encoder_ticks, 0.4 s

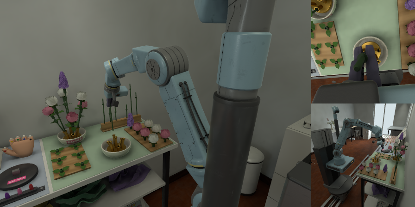R joints -22 21 -20 87 -7 57 -13, 632 74 220, 41 3 -91, -1 -100 -4, 4. Torso joints 357. Base. Camera -179 392 534, 76 -55 -35, -59 -81 0
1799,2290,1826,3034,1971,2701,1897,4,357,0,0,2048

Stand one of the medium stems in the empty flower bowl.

1795,2286,1829,3057,1979,2684,1905,0,357,0,0,2048
